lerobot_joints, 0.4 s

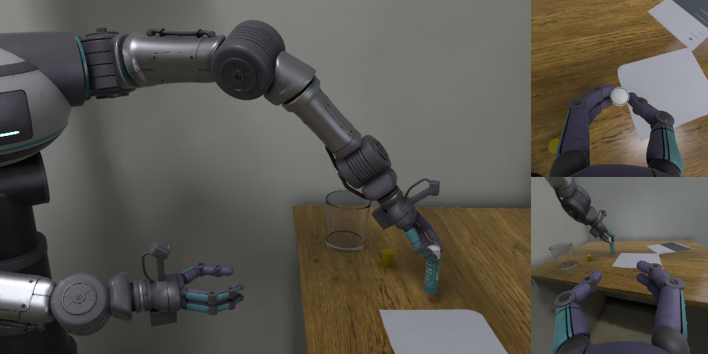R joints 48 -9 101 54 -4 -17 -41, 351 225 898, 24 97 -1, 97 -24 0, 36, tips 0 -24 96, 8 23 97, -8 23 97. L joints 105 34 -30 64 108 -16 -4, 387 545 865, 52 42 -74, 64 -77 1, 12, tips 0 12 95, 8 -10 96, -8 -12 97. Torso joints 330. Camera 820 -6 1257, -79 47 -39, 51 86 1
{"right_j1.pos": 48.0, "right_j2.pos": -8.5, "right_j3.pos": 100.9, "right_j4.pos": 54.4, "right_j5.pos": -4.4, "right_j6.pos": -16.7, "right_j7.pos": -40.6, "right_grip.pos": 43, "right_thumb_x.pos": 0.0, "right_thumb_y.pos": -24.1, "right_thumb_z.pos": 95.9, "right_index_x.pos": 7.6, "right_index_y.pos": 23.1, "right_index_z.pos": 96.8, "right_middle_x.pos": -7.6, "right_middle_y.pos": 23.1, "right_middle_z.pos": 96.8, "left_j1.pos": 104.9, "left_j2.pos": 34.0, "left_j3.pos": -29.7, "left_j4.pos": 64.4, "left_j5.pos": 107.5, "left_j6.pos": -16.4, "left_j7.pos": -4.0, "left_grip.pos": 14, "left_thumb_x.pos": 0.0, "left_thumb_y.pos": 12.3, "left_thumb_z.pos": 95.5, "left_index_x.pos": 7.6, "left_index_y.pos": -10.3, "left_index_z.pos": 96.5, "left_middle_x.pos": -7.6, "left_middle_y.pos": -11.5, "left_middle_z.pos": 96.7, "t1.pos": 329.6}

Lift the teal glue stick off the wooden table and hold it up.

{"right_j1.pos": 48.0, "right_j2.pos": -8.5, "right_j3.pos": 100.9, "right_j4.pos": 54.5, "right_j5.pos": -4.4, "right_j6.pos": -16.7, "right_j7.pos": -40.6, "right_grip.pos": 43, "right_thumb_x.pos": 0.0, "right_thumb_y.pos": -24.8, "right_thumb_z.pos": 96.4, "right_index_x.pos": 7.6, "right_index_y.pos": 22.6, "right_index_z.pos": 97.0, "right_middle_x.pos": -7.6, "right_middle_y.pos": 22.6, "right_middle_z.pos": 97.0, "left_j1.pos": 116.6, "left_j2.pos": 20.5, "left_j3.pos": -37.9, "left_j4.pos": 92.9, "left_j5.pos": 127.8, "left_j6.pos": -33.3, "left_j7.pos": -33.3, "left_grip.pos": 0, "left_thumb_x.pos": 0.0, "left_thumb_y.pos": 2.8, "left_thumb_z.pos": 91.7, "left_index_x.pos": 7.6, "left_index_y.pos": -2.8, "left_index_z.pos": 94.0, "left_middle_x.pos": -7.6, "left_middle_y.pos": -2.5, "left_middle_z.pos": 93.7, "t1.pos": 329.5}
